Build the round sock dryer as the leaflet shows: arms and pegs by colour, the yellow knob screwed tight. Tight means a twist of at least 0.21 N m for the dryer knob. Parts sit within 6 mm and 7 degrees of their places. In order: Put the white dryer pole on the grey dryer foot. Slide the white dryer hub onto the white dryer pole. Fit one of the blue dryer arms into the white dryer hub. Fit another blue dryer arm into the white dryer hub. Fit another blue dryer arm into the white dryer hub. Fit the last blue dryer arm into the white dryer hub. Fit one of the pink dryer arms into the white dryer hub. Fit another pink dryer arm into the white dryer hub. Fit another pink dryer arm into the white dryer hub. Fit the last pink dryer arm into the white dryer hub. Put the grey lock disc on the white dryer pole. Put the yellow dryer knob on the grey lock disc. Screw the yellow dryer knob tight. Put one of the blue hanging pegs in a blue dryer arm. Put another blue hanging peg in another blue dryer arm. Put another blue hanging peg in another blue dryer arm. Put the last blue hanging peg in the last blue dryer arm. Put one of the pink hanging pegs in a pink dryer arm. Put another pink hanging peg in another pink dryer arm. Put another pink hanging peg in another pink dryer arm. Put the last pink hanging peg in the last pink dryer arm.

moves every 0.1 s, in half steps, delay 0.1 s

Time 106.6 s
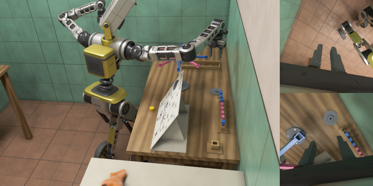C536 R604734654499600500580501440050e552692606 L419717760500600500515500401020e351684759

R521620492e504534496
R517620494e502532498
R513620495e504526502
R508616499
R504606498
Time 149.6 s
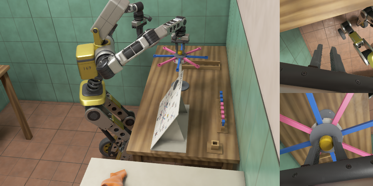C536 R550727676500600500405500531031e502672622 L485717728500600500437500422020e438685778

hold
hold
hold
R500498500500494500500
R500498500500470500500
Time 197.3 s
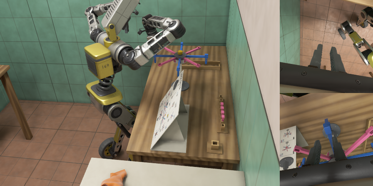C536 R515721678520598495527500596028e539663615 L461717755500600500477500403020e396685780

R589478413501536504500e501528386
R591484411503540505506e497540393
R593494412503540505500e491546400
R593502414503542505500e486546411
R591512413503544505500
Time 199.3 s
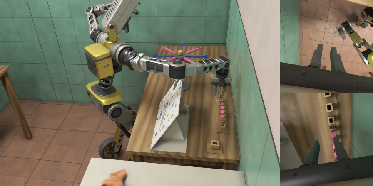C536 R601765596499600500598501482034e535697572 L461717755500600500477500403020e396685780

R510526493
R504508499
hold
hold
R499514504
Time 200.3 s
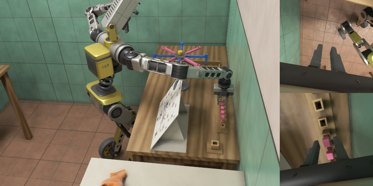C536 R603777595500600500598500481032e537700575 L461717755500600500477500403020e396685780

hold
R500500500
hold
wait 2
R500478500
R500454500
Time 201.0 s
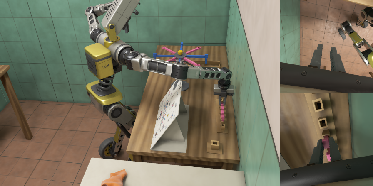C536 R603776595500600500598500481015e537700574 L461717755500600500477500403020e396685780

R500436500500498500500
R497426503499492502500
R489412516499474502500
R481402530500456500500e492470492
R472398542500442500500
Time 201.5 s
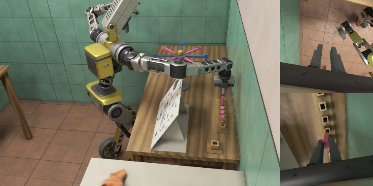C536 R602756598500600500600500495015e534694571 L461717755500600500477500403020e396685780

R467396551500434500500
R464400554499434502500
R462402560499438502500
R458408567499456502500
R455414572500474500500
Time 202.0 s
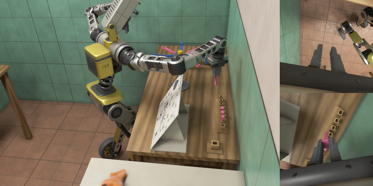C536 R591726614500600500585500552015e534687573 L461717755500600500477500403020e396685780

R448428581
R444444588e508462529
R444464588499500502500
R448482581
R460500560
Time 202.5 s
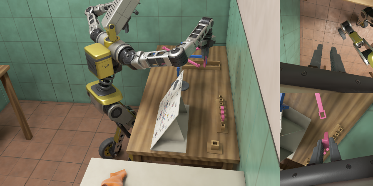C536 R578713635500600499582500557015e536679580 L460717755500600500477500403020e396685780

R475510537
R489510518
hold
hold
hold
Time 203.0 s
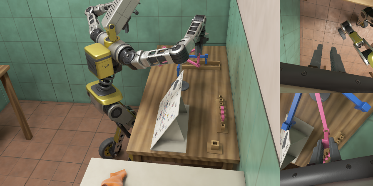C536 R573714642500600500583500556015e537678582 L461717755500600500477500403020e396685780

hold
R502504499
R502508499
R502514501
R500518500
R500526500
R500534500
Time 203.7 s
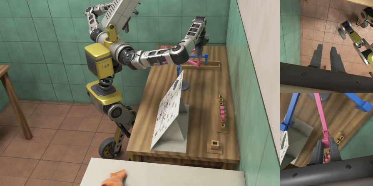C536 R574718642500600500583500556015e538680581 L461717755500600500477500403020e396685780

R500538500
R500538500
R500538500
R500536500
R500528500e497500495
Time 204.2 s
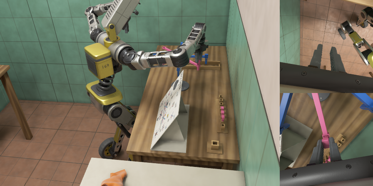C536 R574728642500600500583500556015e538684580 L461717755500600500477500403020e396685780

R500518500e499500498
R500508500e500500500
Re500500500
hold
hold
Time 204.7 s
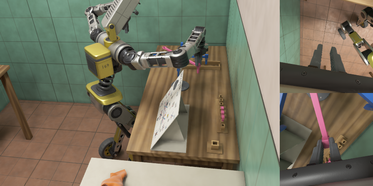C536 R574731641500600500583500556015e538684579 L461717755500600500477500403020e396685780

R500500500500500500513
hold
hold
hold
hold
hold
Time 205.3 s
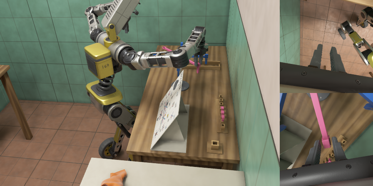C536 R574731641500600500583500556028e538684579 L461717755500600500477500403020e396685780

hold
hold
R500482500
R504468495500502500500
R513474475500508500500
R525494447500514500506
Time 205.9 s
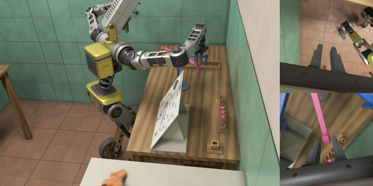C536 R575727639500600500584500554028e537683579 L460717756500600500477500403020e396685780

R539514420500522500500
R548528401500532500500
R552544396500538500500
R549558399500540500500
R545570407498542499500
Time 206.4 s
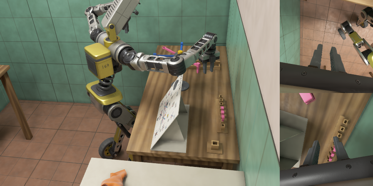C536 R588738612500600501597500523034e532691569 L461717755500600500477500403020e396685780

R543578412498542499500
R542584416500540500500
R539588422501538498500
R535588427499534498500e503510503
R532584436499530498500
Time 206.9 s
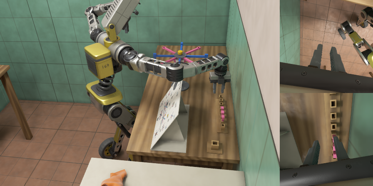C536 R598759592499600500600501491034e531697567 L461717755500600500477500403020e396685780

R525566455501520498500
R514548473500508500500
R507524490
hold
R501500502501500498500
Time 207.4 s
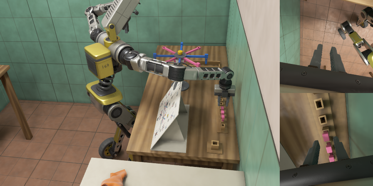C536 R601770585500600500598500482034e533698569 L461717755500600500477500403020e396685780

hold
R499502502
R499512502500502500500
R499526504
R499532504
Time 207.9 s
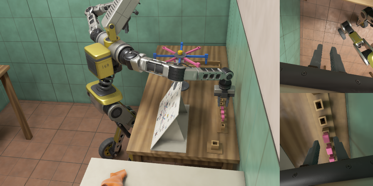C536 R601772585500600500598500481034e533699569 L461717755500600500477500403020e396685780

R499528502
R500516500
R500506500500500500466
hold
hold
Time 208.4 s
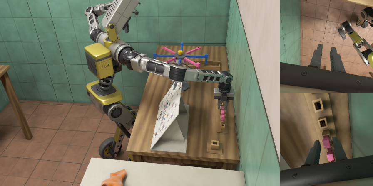C536 R601776586500600500598500481015e534700570 L461717755500600500477500403020e396685780

hold
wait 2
R500478500
R500454500
R500434500500502500500
R499422504
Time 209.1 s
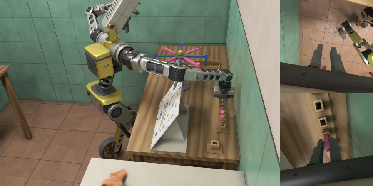C536 R601770586500600500598500480015e532698568 L461717755500600500477500403020e396685780

R497408520500508500500
R495396540499514502500
R491396560499516502500e508466515
R489402576500518500500
R487408584500520500500
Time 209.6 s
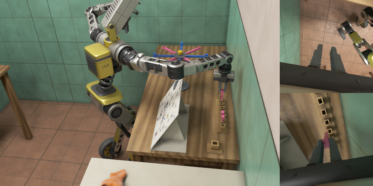C536 R600744595500600500595500470015e533691570 L461717755500600500477500403020e396684780

R487414590499520502500
R488418596499522502500
R485422598500522500500
R484428601502522501500e517454557
R485434606502524501500
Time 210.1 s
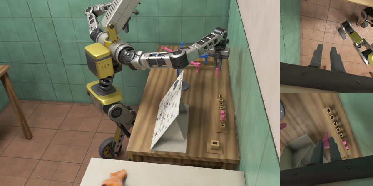C536 R596721621500600500588500452015e538680583 L461717755500600500477500403020e396685780

R486442610500524500500
R483450614500524500500
R482464617500524500500
R482474622500522500500
R482488624500522500500
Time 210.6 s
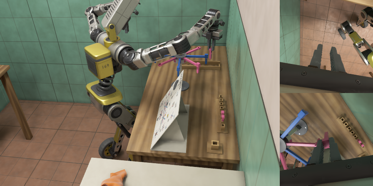C536 R591708652500600500574500433015e543671605 L461717755500600500477500403020e396685780

R482500624501520498500
R482510624501520498500
R482516622502518501500e491500607
R484522618502516501500
R485524606501514498500
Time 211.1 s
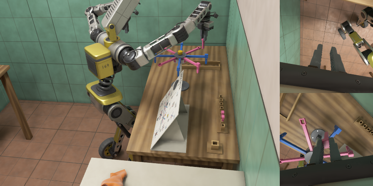C536 R587709685499600500561500421015e541671635 L461717755500600500477500403020e396684780

R488526580501508498500
R494522550
R498514522
R500504506
hold
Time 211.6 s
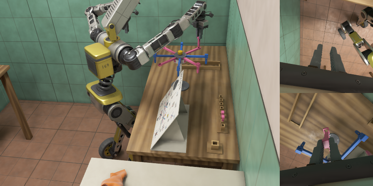C536 R584714701500600500557500418015e538675648 L461717755500600500477500403020e396685780

hold
R502506501
R502510501
R502514501
R501518498
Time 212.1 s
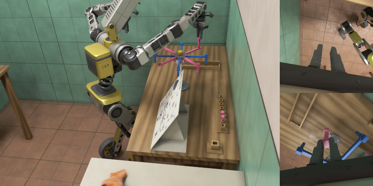C536 R585716701500600500557500418015e538676647 L461717755500600500477500403020e396685780

R501528498
R500534500
R501536498
R502536499
R502538499
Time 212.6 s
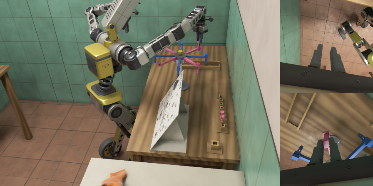C536 R585725700500600500557500418015e541679644 L461717755500600500477500403020e396685780

R500536500
R500528500
R500520500
hold
R500502500
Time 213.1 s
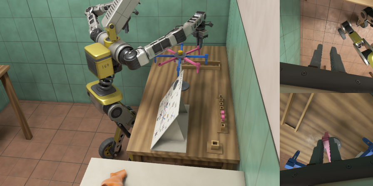C536 R585731700500600500557500418015e542681642 L461717755500600500477500403020e396685780

hold
hold
R500502500500500500513
hold
hold
hold
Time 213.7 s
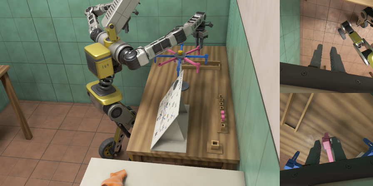C536 R585732700500600500557500418028e542681642 L461717755500600500477500403020e396685780

hold
hold
R501482498
R500466494
R502464471500496500500
R506474441500492500500
